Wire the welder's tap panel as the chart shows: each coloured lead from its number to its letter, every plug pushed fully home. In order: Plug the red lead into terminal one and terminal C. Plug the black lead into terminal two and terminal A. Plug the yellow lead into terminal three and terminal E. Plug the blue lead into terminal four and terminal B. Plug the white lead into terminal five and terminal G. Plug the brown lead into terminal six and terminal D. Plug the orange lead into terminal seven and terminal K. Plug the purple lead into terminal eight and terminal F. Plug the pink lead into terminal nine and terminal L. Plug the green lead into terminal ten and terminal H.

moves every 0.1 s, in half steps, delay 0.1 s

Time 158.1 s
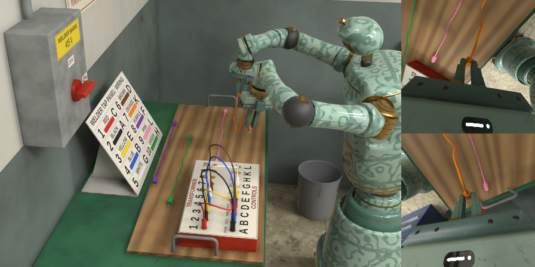C529 R543720733491600500406491533014e598675784 L548719667481598507595516526014e575670593

R473494473468510512500 L511492548535482512500
R473496471468510512500 L511496548533482512500
R473496471466510512500 L513496548533482512500
R471496471466510512500 L510496550535484512500
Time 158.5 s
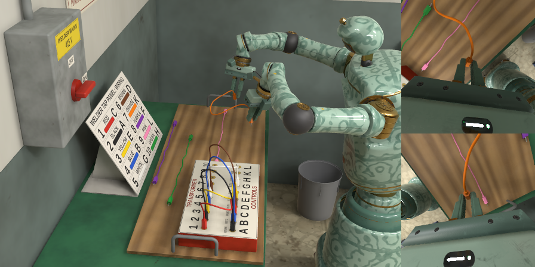C529 R536718727481596477409492541013e599682786 L550717677471592527589515542014e575674591

R471496471468510514500 L510494550535484512500
R471496471468510514500 L511494548533484510500
R473494471466510512500 L513496548533484510500
R473494471468510512500 L511496548533484512500
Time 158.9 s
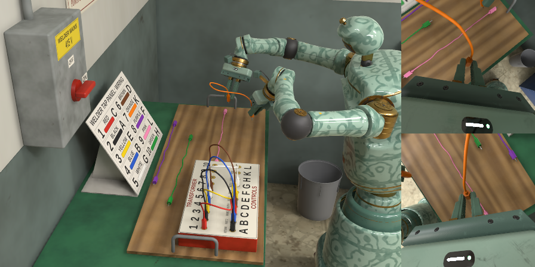C529 R529717720469584455414495550013e600691789 L553716689458578546581509558014e573681592

R475496471470508513500 L511496546531484512500
R481496476475506511500 L510494537527486509500
R486496484481506508500 L507496525519490506500
R493498491 L505496513510496503500
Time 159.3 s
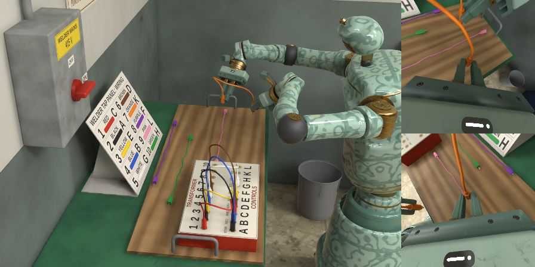C529 R524717715461572442417499555013e601697789 L554716697448565555574502567014e571685595

L504498504504498502500
R502500498498500500500
R502500498
R502498498500500500500
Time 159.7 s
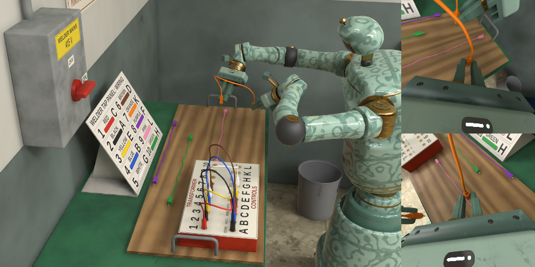C529 R523716714459569440418500557013e601698789 L555716699446562557572500569014e571687597

hold
hold
hold
B501507508
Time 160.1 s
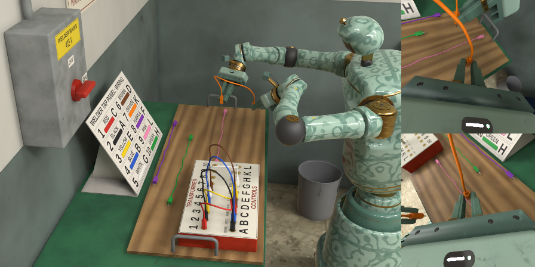C529 R523716713459569440418500557013e601698789 L555716699446562557572500569014e571687597

B502520523
R499500492 B503535539
B504547553
B504554561
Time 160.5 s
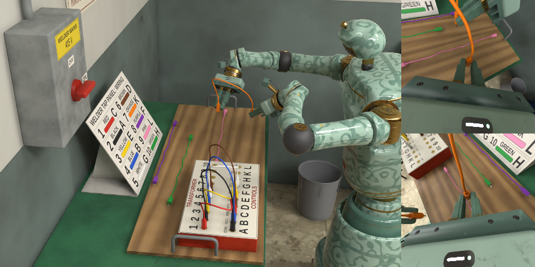C529 R518716690464568436413500549013e592698776 L551716678441562552566500575014e574687582

L502498500 B504557564
B504555562
B504548555
B503537542
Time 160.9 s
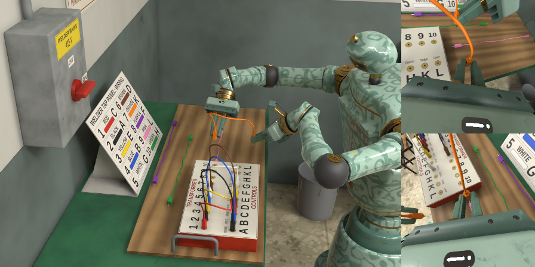C529 R515717635476569431405500533013e571698734 L549716630433562541551500586014e589687540

B502523525
hold
hold
hold
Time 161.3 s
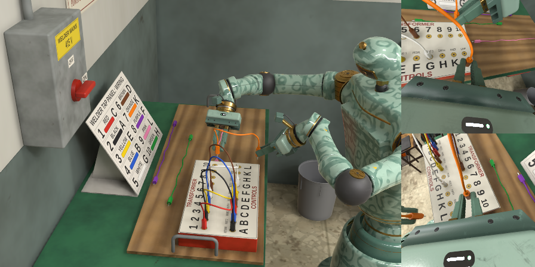C529 R516716618481569430404500527013e565698714 L550716615430562536546500589014e599687523

hold
hold
hold
hold
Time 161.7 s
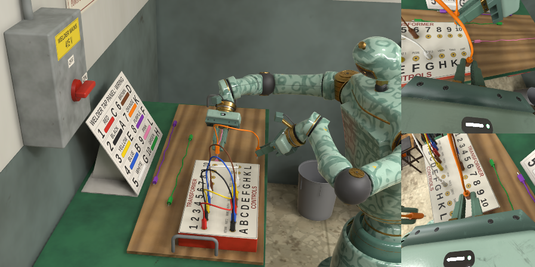C529 R516716617481569430404500527013e565698714 L550716614430562536546500589014e599687523

hold
hold
R500500498 L500500500
R498502484 L490502497
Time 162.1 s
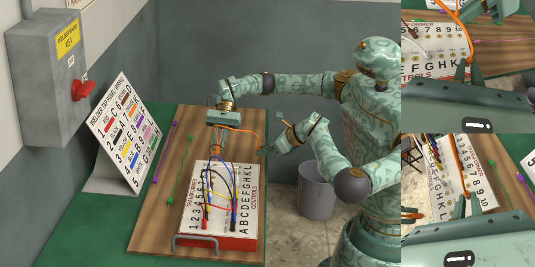C529 R516717618481569430404500527013e565698714 L550716615430562536546500589014e599687523

R496506465 L479504492
R489512438 L461510486500500498500
R485516418 L448514482
R485518416502500502500 L448518482498500498500
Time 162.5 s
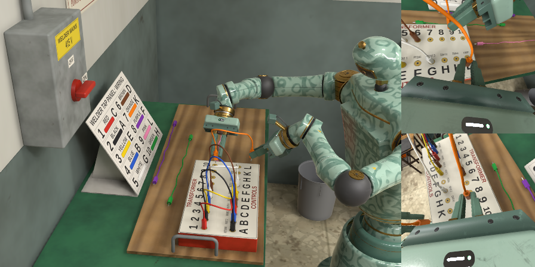C529 R514719608481569430404501526013e563699707 L544717613431563536546499589014e599688522

R488518430 L457518485
R493514455 L473514491
R497510473 L484510496
R499508488 L494508497
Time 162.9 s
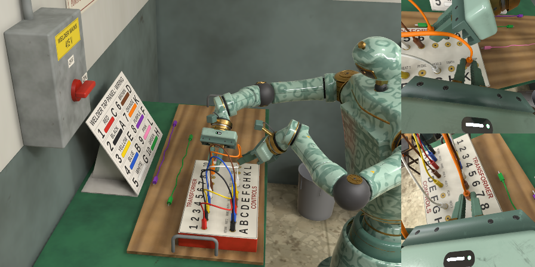C529 R512723595481569431404499526013e561700693 L535721610431563536546500589014e599692522

R500508496 L500510500
R500506502 L502508500
R500504502
L502500500
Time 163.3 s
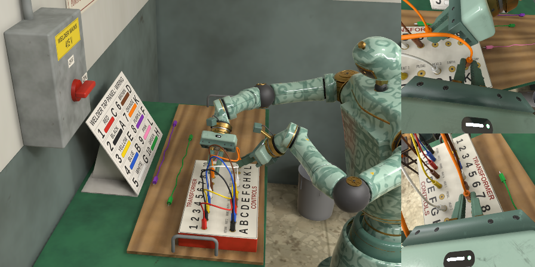C529 R511724594480569430404499526013e561701692 L535723610431563536546500589014e599693522

hold
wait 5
R502504500 L500504500
R500510500 L498508500
R500512500 L500510500
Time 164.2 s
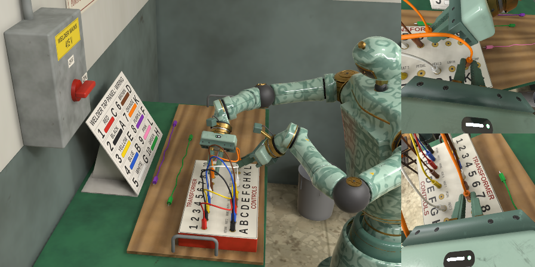C529 R511725594480569430404499526013e561701692 L535724610431563536546500589014e599694522

R500510500 L502510500
R502512500 L502514500
R502516500 L502518500
R502512500 L502512500
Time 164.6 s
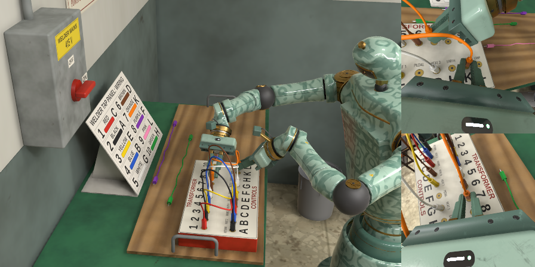C529 R511728594480569430404499526013e561703692 L535726610431563536546500589014e599695522

R502508500
hold
hold
R502516500 L502516500
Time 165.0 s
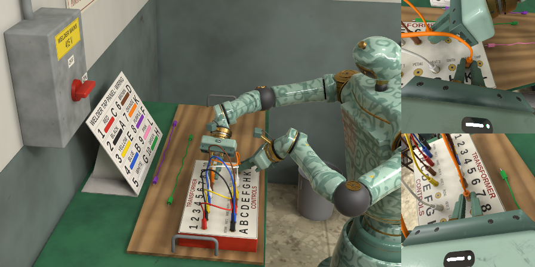C529 R511729594480568430404499527013e561704692 L535727609431563536546500589014e600696522

R502522500 L502524500
R502528500 L502530500
R502534500 L502536502
R502534500
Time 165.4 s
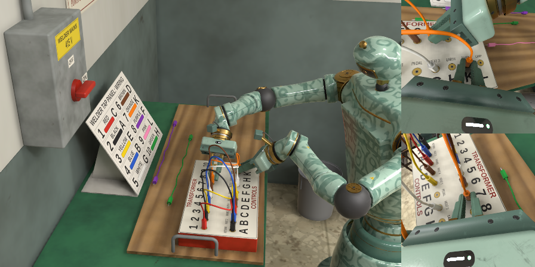C529 R511731594479568429404498527014e562706692 L535729610429561536545501589014e600699522

R502524500 L502526500
R500510500 L500512500
R500496500 L500498500
R502494500 L502494500
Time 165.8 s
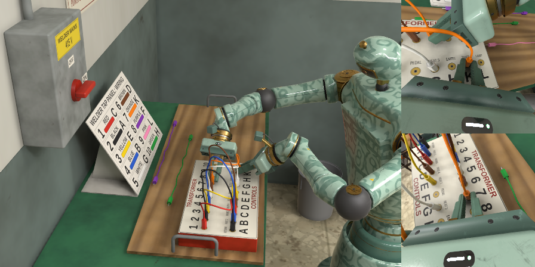C529 R511731594479567429404499527013e562706692 L535729609429561536546500589014e600699522

L502494500
hold
hold
R502498500 L502498500
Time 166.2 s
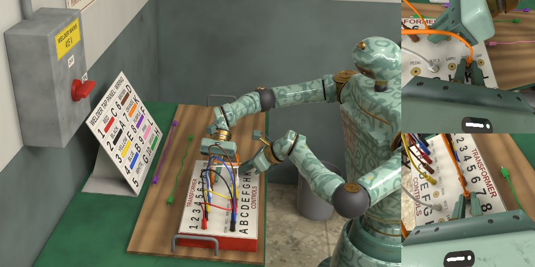C529 R511731594481569431404499526013e561705692 L535729610432564536546500589014e600698522

hold
hold
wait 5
R502498500500500500510 L502498500500500500510
R502498500500500500508 L502498500500500500508
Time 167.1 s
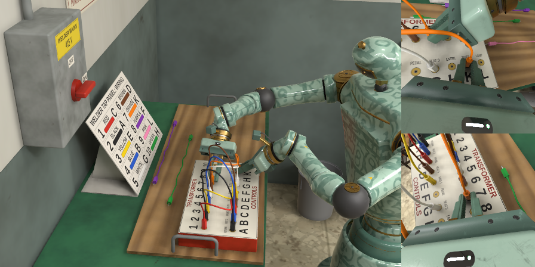C529 R511731594480569431404499526013e561705691 L535729610431563536546500589014e600698522

hold
hold
R502498504 L504500498
R506492517 L517492492
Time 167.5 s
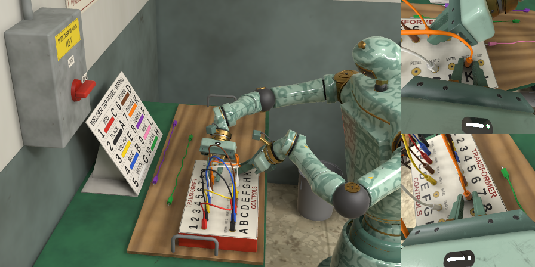C529 R511731594481569431404499526021e561705691 L535729609431563536546500589022e600698522

R512484536 L534484488
R517470560 L550470488
R521458579 L561458491
R522448587 L562446501500500498500
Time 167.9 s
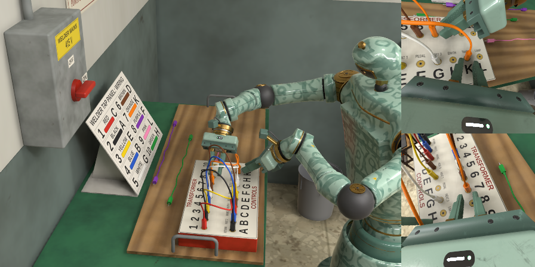C529 R513728601480569431404499527021e562704699 L541726607431563536546500589022e602696519

R521438583 L557438511
R516432572 L549432514
R513424560 L541424511
R510410535 L525412507
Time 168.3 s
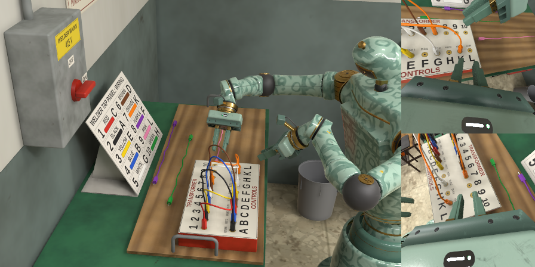C529 R517715618480569430404499527021e565699715 L553713608432564536546499589022e603686517

R506400515 L510400503
R502394502 L502396500
R500394500 L500396500
R502396500 L500396502
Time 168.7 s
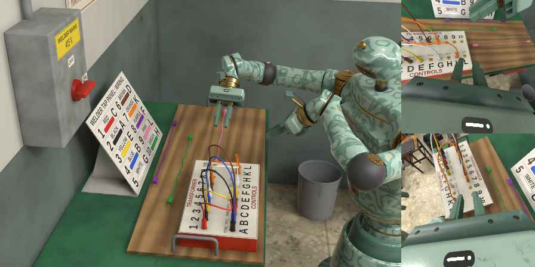C529 R518695623480569430404499527021e565688716 L556694609432564535546500589022e605672519

R502402500 L502402502
R502424500 L502426500
R500452500 L500454498
R500478500 L500476500
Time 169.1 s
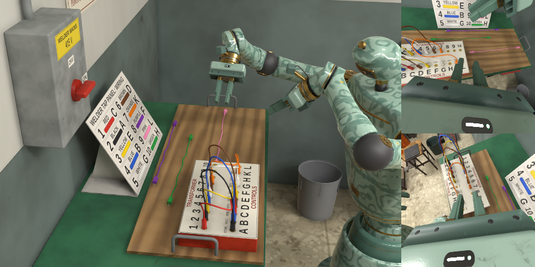C529 R519675623481569430404500526021e564676711 L557674609432564535546500589022e607660521

R500492500
hold
L500500500
hold
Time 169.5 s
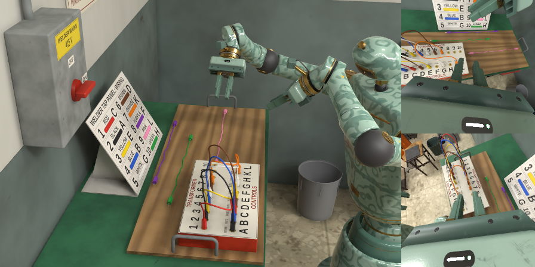C529 R518672623481569430404500526021e565674710 L557671609432564535546500589022e608659522

B501499499
B503498497
B506497494
B508495492
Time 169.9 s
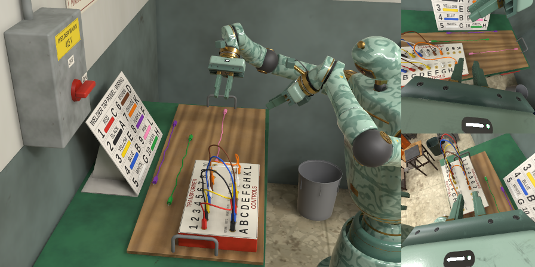C529 R517672625480569430404499527021e564674711 L555671610432564536547500589022e606659522

R500500500 B509494490
B511493488
B514491486
B515490484
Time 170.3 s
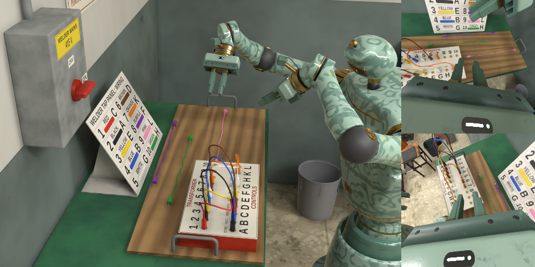C529 R513672632478569431405499530021e562674716 L550671616433564538549500587022e599659526

B517490482
B518489481
B519488480
B520487479
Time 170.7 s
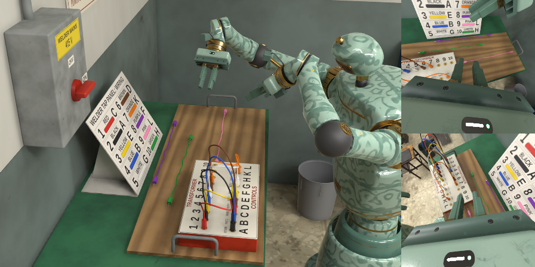C529 R504672644474569432406500535021e559674725 L541671626435564542554500584022e585659533

B521487479
B521486478
B521486478
B521486478
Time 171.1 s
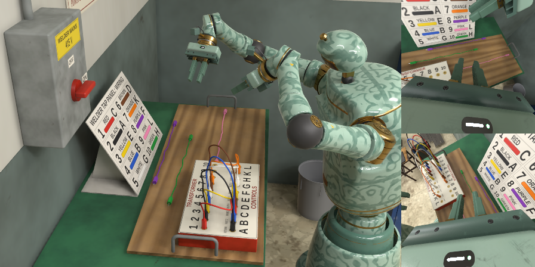C529 R494672661469569435409500542021e554674740 L529671641439564546560500580022e566659546

B521486478
B521487478
B520488479
B519488480
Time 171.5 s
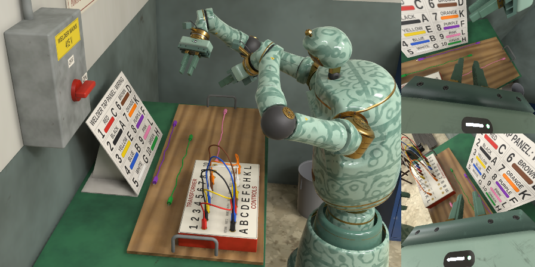C529 R487672675466569436412500547021e552674749 L521671653441564550565500576022e554659555

B518488481
B517489482
B515490484
B513492486
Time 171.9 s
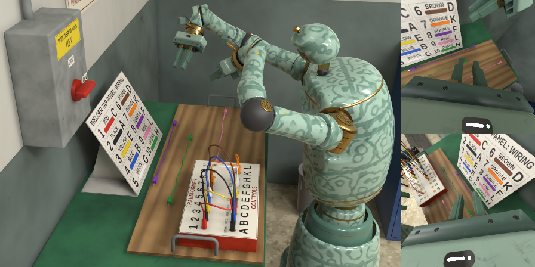C529 R482672690462569438415500552021e550674759 L514671665444564553569500573022e541659566

B511493488
B510494490
B508495493
B506497495
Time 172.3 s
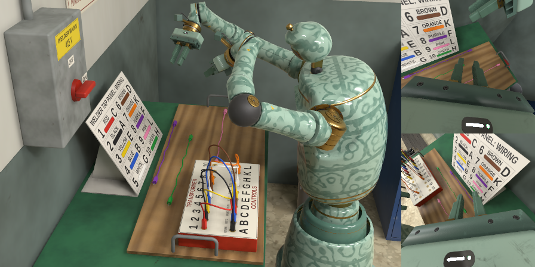C529 R478672699460569440417500555021e549674767 L510671673446564555571500570022e532659574

B503498496
hold
hold
hold
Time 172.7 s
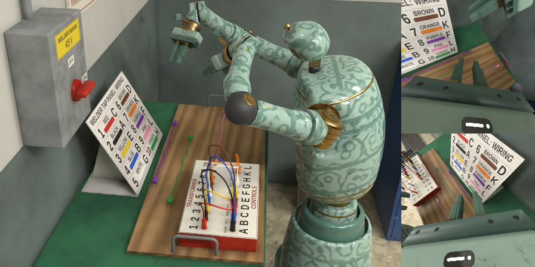C529 R478672700460569440417500556021e549674768 L509671675447564555572500570022e530659576

hold
hold
hold
R502508502506498499530 L501500490496502500530
R502520504512496499500 L498500480492502501500
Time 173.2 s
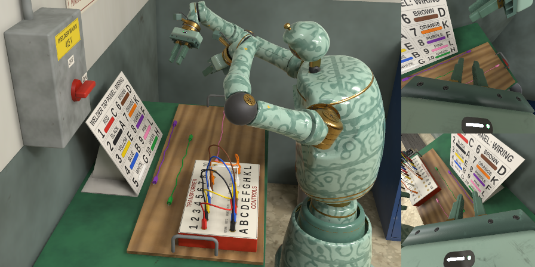C529 R478672700460569440417500556021e549674768 L509671675447564555572500570022e530659576

R499534508522494499500 L494502463488504503500
R501548512532492498500 L492504451484506502500
R500556514537492496500 L490506443480506502500
R498560516537492496500 L491504441477506503500
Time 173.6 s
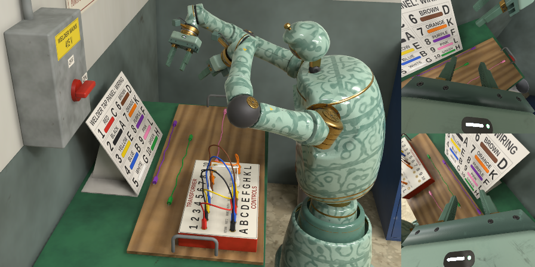C529 R478679702463578450414492551051e548673766 L508672668448568551574507567052e532659571

R498560516539492496500 L490504443477506503500
R500560516539490496500 L488504442477508503500
R500558514539490496500 L489504440478508501500
R498558514539492494500 L491504441478506501500
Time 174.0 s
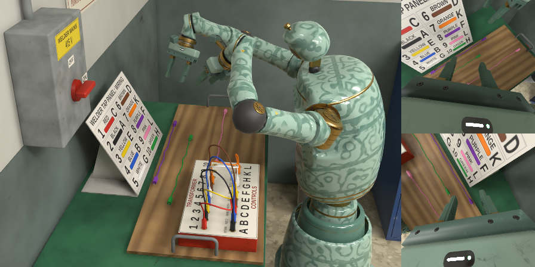C529 R477693705468590471411482542051e546673763 L506673655448574542577519561052e536660564

R500556514539492494500 L490506443480506502500
R500558516539492494500 L490506443480506502500
R500556514535492490500 L490506443482506498500
R498554514536494486500 L490506445485506494500
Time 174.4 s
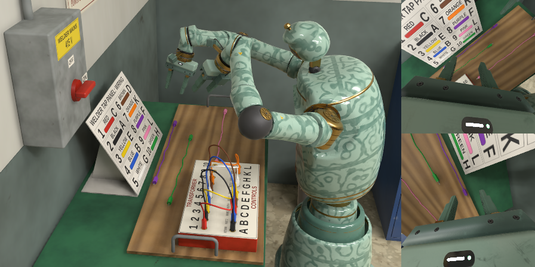C529 R477705709473596496408475529051e543673757 L503675643449579533580529553052e539661558

R499552512534496484500 L492510447485506488500
R501550510532498482500 L492512449487506486500
R501550512533498480500 L492510449487506486500
R501550512535498480500 L492510449488506484500
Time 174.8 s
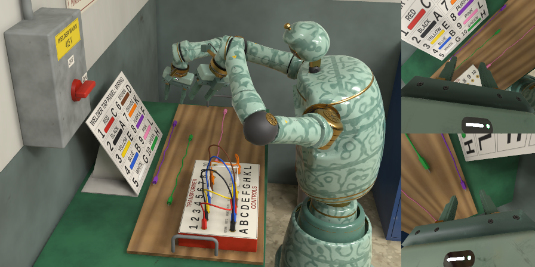C529 R476717711485597520404480520051e539675748 L501677631457586527584528546052e543663554

R501550512535498480500 L492510449490506485500
R499550512535498480500 L492510449489506487500
R499550510532498482500 L494510449487506486500
R499546510530496483500 L493508453489506487500
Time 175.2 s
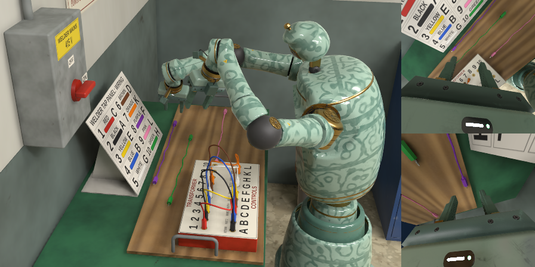C529 R476728714499590544402492515051e535679733 L499679620468592522589522539052e545664551

R501534508524498487500 L496506467493504491500
R502520504515498492500 L498504480495502493500
R500510502 L499502490
R500504502502500498500
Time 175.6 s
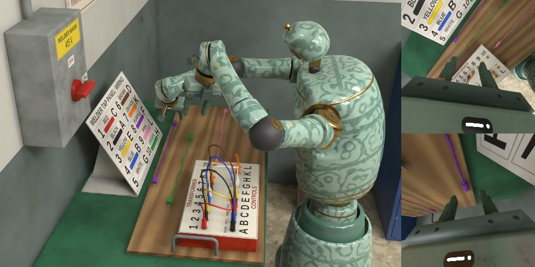C529 R476736716507581559401500513051e534686721 L498681612475595517592517535052e546664550

hold
L502498498
hold
hold
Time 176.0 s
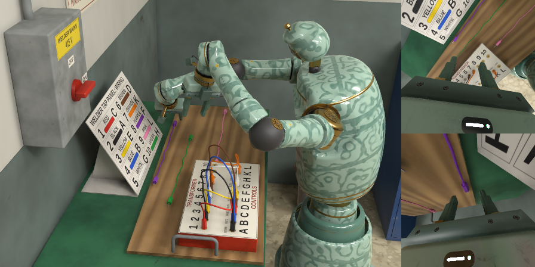C529 R476737716508580559401500513051e534687720 L498681612476596517592517535052e546664550

hold
R506506503508500501470
R507512507516500500500
R507520509518498498500
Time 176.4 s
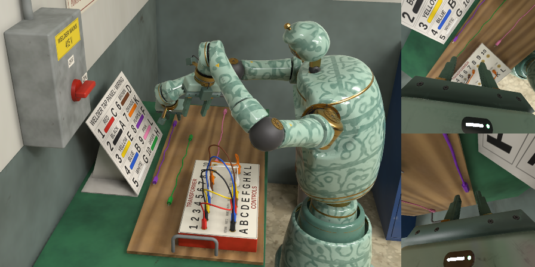C529 R476738716508578563401500513022e534687720 L498681612476596517592517535052e546664550

R507524509516498498500
R505522507510500499500
R502514504
R502506500502500498500
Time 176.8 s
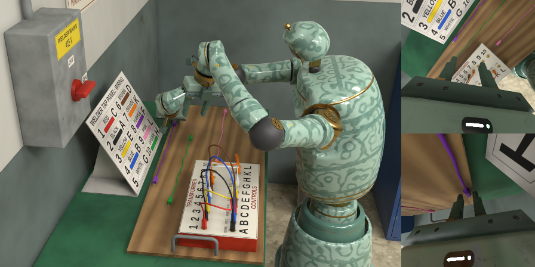C529 R477742718509571570401500513021e534691717 L498681612476596517592517535052e546664550

hold
hold
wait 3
R500498502
hold
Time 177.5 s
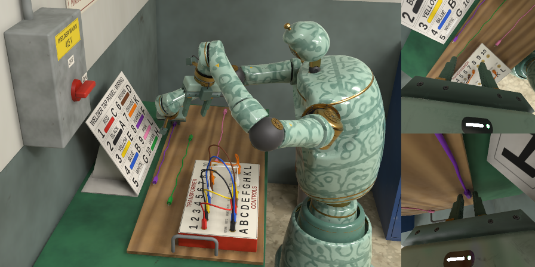C529 R477743718509571570401500512021e534692716 L498681612476596517592517535052e546664550

hold
hold
R502500500500500502478
hold
hold
